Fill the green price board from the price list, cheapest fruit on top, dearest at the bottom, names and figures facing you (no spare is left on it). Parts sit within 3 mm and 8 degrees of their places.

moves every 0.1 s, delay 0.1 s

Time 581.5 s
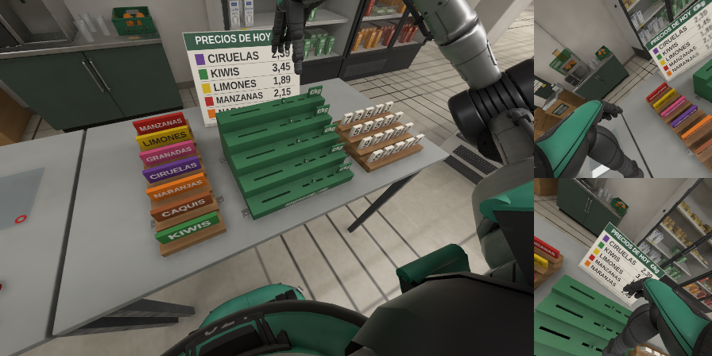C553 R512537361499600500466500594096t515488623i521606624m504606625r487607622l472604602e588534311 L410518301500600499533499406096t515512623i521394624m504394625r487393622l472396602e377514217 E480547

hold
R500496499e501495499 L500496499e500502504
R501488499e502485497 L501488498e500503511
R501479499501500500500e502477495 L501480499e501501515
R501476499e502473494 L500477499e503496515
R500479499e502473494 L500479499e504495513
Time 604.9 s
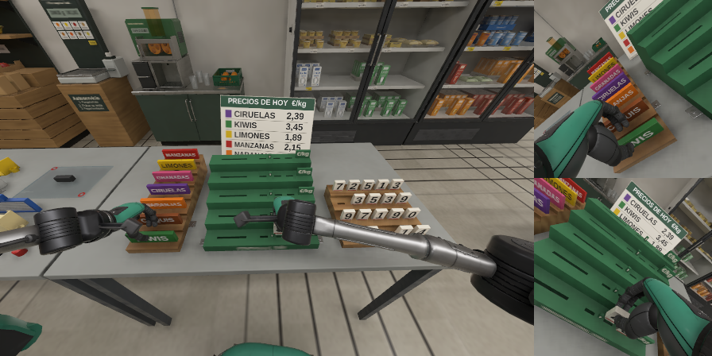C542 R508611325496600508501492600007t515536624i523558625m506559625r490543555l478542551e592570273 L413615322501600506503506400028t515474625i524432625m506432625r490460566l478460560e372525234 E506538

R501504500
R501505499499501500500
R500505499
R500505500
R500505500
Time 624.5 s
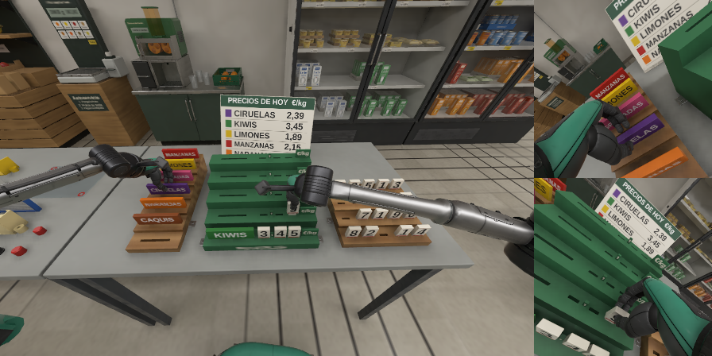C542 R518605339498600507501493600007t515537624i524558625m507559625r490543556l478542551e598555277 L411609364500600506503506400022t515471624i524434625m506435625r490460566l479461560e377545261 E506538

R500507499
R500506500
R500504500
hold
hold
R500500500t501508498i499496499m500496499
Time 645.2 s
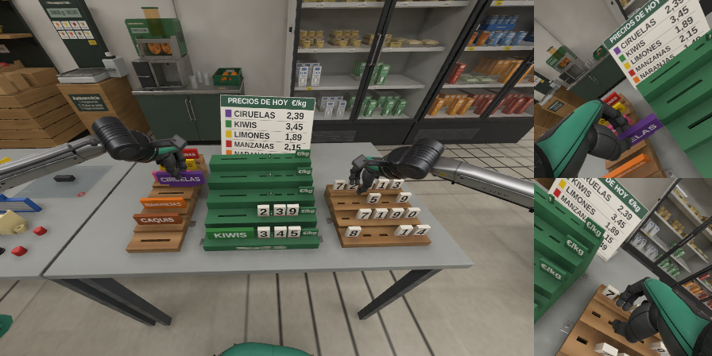C542 R574599351497600507501493600022t515528625i524566626m506565626r490540566l478540559e621544251 L438589353501600507502507400007t515464624i524443626m507442625r490458556l478459551e378544264 E506538

R535516505 L545506480e512510520
R526517504 L544510480e513511521
R519517503 L541513482e516515521
R511515501 L535517484499500499500e516515518
R505511501 L529517487
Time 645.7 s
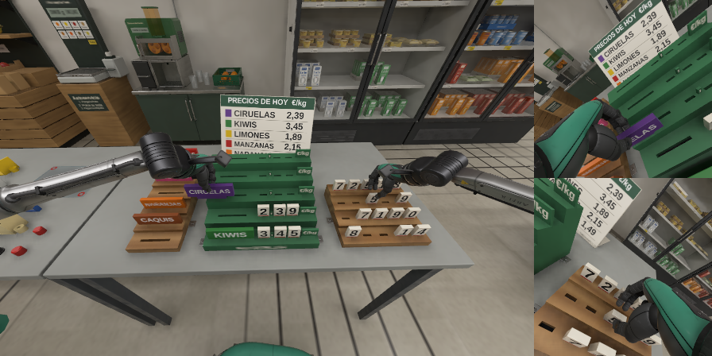C542 R589608354497600507501493600022t515528625i524566626m506565626r490540566l478540559e622545249 L461594342501600507502507400007t515464624i524443626m507442625r490458556l478459551e386551274 E506538

R501507500 L522518490
L517517492
L511515495
L506511497
L502506498
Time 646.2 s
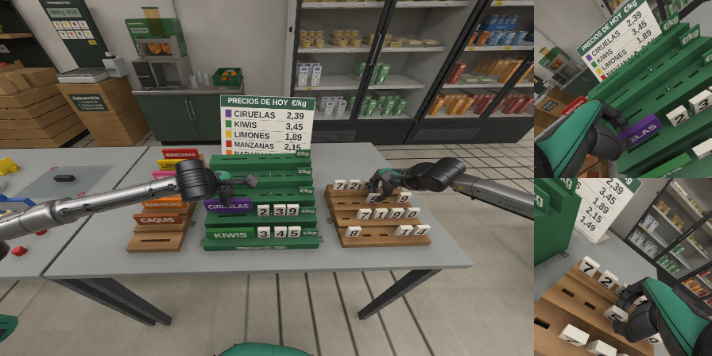C542 R590611354498600507501493600022t515528625i524566626m506565626r490540566l478540559e621546249 L471603338501600506503506400007t515464624i524443626m507442625r490458556l478459551e391557278 E506538

L501502499
hold
hold
L499500500500500499500
L499501500501499497500
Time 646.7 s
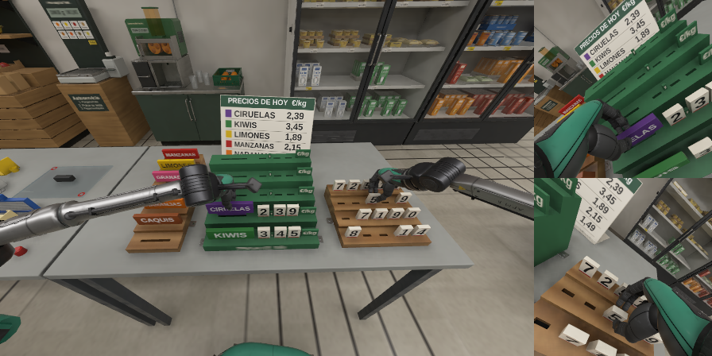C542 R590611354498600507501493600022t515528625i524566626m506565626r490540566l478540559e621546249 L471604337502600506503506400007t515464624i524443626m507442625r490458556l478459551e391557278 E506538

L499503500
L498504500500500498500
L497504500
L497503500500500500500
L500503500500500502500
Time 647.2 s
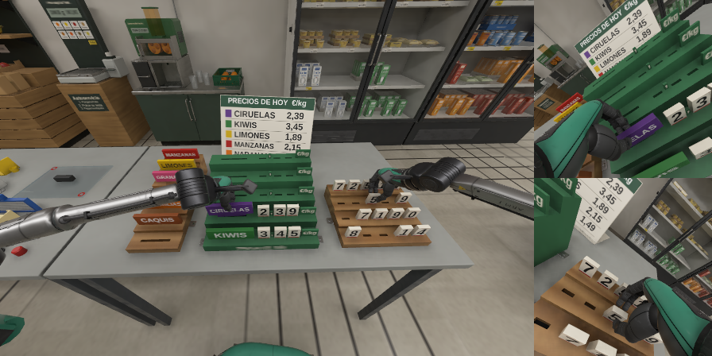C542 R590611354498600507501493600022t515528625i524566626m506565626r490540566l478540559e621546249 L471606338505600507503507400007t516464624i524443626m507442625r490458556l478459551e389557276 E506538

L501505500500500504500
L502506500500500504500
L501507500500499503500
L500508500
L498508500499500501500
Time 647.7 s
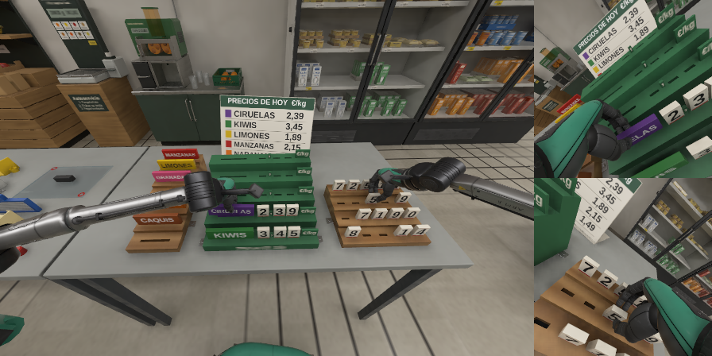C542 R590611354497600507501493600022t515528625i524566626m506565626r490540566l478540559e621546249 L472608338500600507503507400007t516464624i524442626m507442624r490458556l478459551e392559279 E506538

hold
L500501500500500500500
hold
hold
R499502500t500506500i500493500m500494500 L500500500t501492497i499505498m500504498
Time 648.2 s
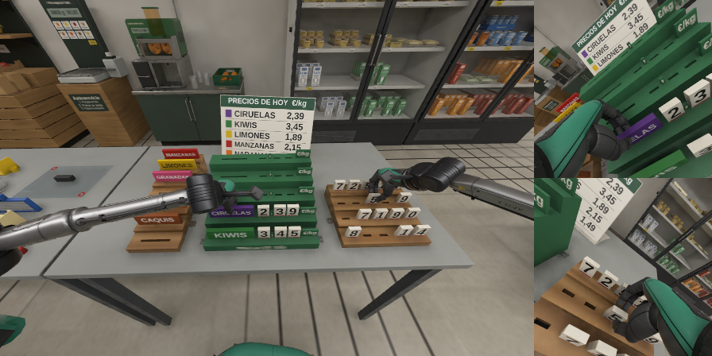C542 R590611354498600507501493600022t515528625i524565626m506565626r490540566l478540559e621546249 L472609338500600507503507400007t516464624i524443626m507442625r490458556l478459551e392559279 E506538

R497503501501500501500 L500499500t501500500i500501500m500501500
R498503501t500506499i500493499m500494499 L500497500t500501500i500499500m500499500
Rt500505499i500493499m500494499 L500495500t500501500i500498500m500498500
R500501500t500499500i500494500m500494500 L500490500t500501500i500497500m500497500
Rt500504499i499498499m500498499 L500485500t500502500i500497500m500497500
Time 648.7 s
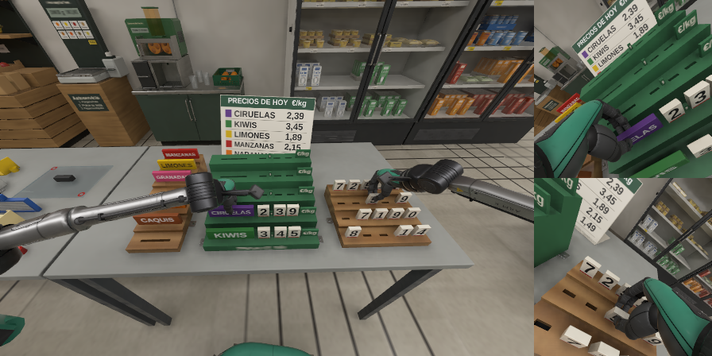C542 R589612354497600508501492600009t515533625i525556626m507557626r490540566l478540559e621546249 L472607338500600506503506400012t516467624i524440626m507440625r490458556l478459551e392559279 E506538

Rt501511497i498497498m499497498r500500498l501500498 L497477503t500504500i500494500m500496500r500500503l500500502
Rt502518494i498495497m499496497r500500497 L492471508m500496500r500501504l500501503e496486502
Rm499494497r500500497l501500497 L484469518r500502507l501502506e492482499
Ri499492497m500492496r500500497 L475472528t499501500l500501504
R500498500i499491497r500500497l500500498 L468478535r500500504l500500503
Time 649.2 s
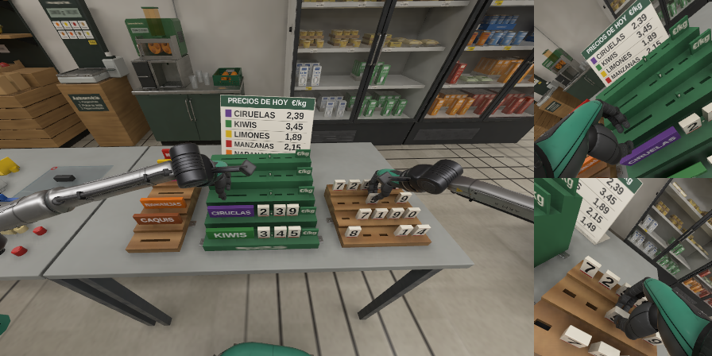C542 R589612354497600508501492600007t515536624i524557625m506558625r490540562l479540556e621546249 L465593345499600506503507400021t515471624i524434626m507435625r490460563l478460556e389552278 E506538

R499495500r500500497l500500498 L466484538r500500502l500500502
R498489500r500500497l500500498 L465489540t500501500r500500502
R495483500 L464493540l501500501
R488478500r500501498l500501498 L463496540r500500501l501500501
R480476500 L463498540
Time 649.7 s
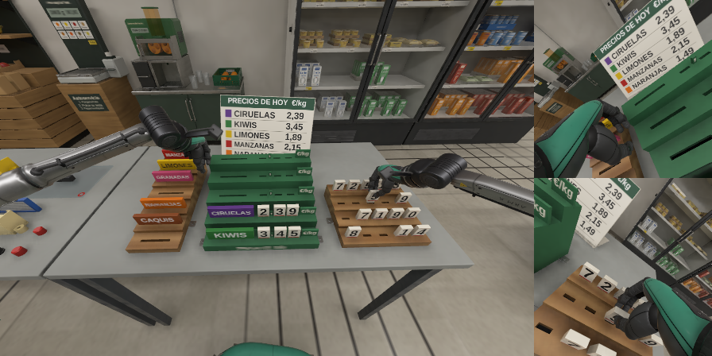C542 R586606354497600508501492600007t515535624i524557625m507558625r490540558l479540553e622545249 L446587367500600506503506400022t515472624i524434626m507435625r490460566l479460559e387548277 E506538

R470474500 L463500540l500501501
R462474499r499501499l500501498 L463502540
R458476499 L464504541e510498512
R456479499e490495520 L465505540501500499500
R455481499499500500500r500501499e488495523 L466507539
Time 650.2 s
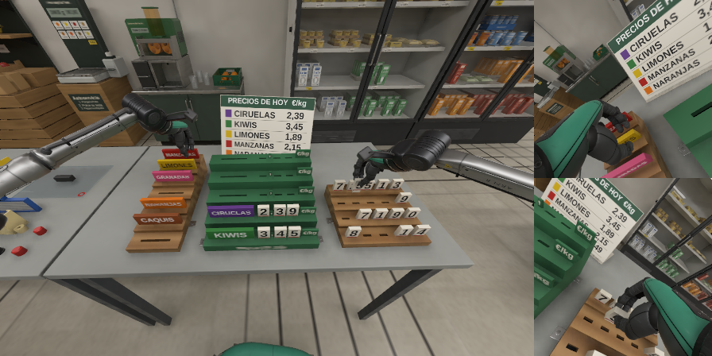C542 R566593353497600508501492600007t515535624i524557625m507558625r490542557l478541551e618543256 L426589389501600506503506400022t515472624i524434626m507435625r490460566l478461560e393548284 E506538

R454483498e486496524 L467509537
R454486498 L471511532
R453486499 L477511527501500501500
R453489498 L484516519
R453490498 L491519511
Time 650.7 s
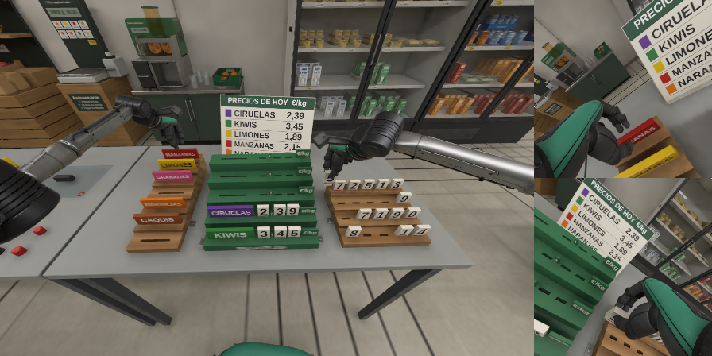C542 R539584352497600507501493600007t515535624i524557625m507558625r490542556l478541551e609541270 L411596406501600506503506400022t515472624i524434626m507435625r490460566l478461560e405548294 E506538

R453494498 L496517505
R455498498 L499513501
R462506498 L500508500
R471513499
R484519499
